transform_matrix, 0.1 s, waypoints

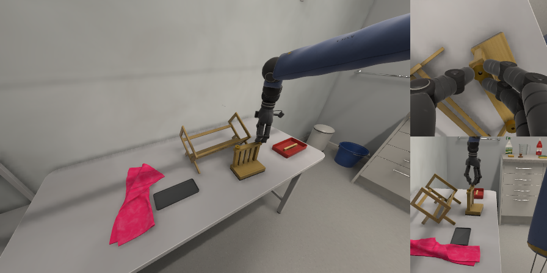R 830 -92 186, 0 1 -100, -99 -12 0, 11, tips 0 -17 175, 15 16 177, -15 16 177. Base. Camera 142 21 597, 81 23 -54, 27 -96 0
matrix: 0.122 -0.993 0.001 0.830 -0.993 -0.122 0.008 -0.092 -0.008 -0.002 -1.000 0.186; gripper: 0.011; thumb: 0.000 -0.017 0.175; index: 0.015 0.016 0.177; middle: -0.015 0.016 0.177
base: 0.000 0.000 0.000

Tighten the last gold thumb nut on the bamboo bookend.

matrix: -0.480 -0.877 -0.003 0.829 -0.877 0.480 0.007 -0.093 -0.005 0.005 -1.000 0.184; gripper: 0.008; thumb: 0.000 -0.016 0.175; index: 0.015 0.015 0.176
base: 0.000 0.000 0.001
